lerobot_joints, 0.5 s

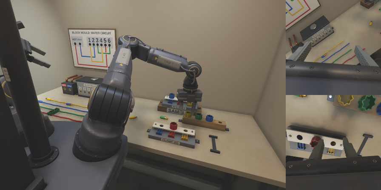R joints -14 69 -98 99 67 74 84, 381 -469 119, 0 0 -100, 15 -99 0, 47. L joints -1 -41 -11 134 14 41 100, 313 239 368, 74 -37 -56, -63 -69 -37, 110. Torso joints 558. Base. Camera -327 -375 491, 91 17 -38, 19 -98 2
{"right_j1.pos": -14.4, "right_j2.pos": 69.0, "right_j3.pos": -97.9, "right_j4.pos": 99.5, "right_j5.pos": 66.9, "right_j6.pos": 73.7, "right_j7.pos": 84.0, "right_grip.pos": 43, "left_j1.pos": -1.1, "left_j2.pos": -41.1, "left_j3.pos": -11.4, "left_j4.pos": 134.3, "left_j5.pos": 14.5, "left_j6.pos": 41.1, "left_j7.pos": 99.8, "left_grip.pos": 100, "t1.pos": 557.7, "forward.pos": 0.0, "left.pos": 0.0, "turn_left.pos": 0.0}

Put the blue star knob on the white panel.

{"right_j1.pos": 3.3, "right_j2.pos": 63.4, "right_j3.pos": -87.2, "right_j4.pos": 72.7, "right_j5.pos": 59.2, "right_j6.pos": 75.7, "right_j7.pos": 36.3, "right_grip.pos": 43, "left_j1.pos": -1.0, "left_j2.pos": -41.0, "left_j3.pos": -11.4, "left_j4.pos": 134.3, "left_j5.pos": 14.5, "left_j6.pos": 41.1, "left_j7.pos": 99.9, "left_grip.pos": 100, "t1.pos": 557.5, "forward.pos": 0.0, "left.pos": -0.1, "turn_left.pos": 0.0}
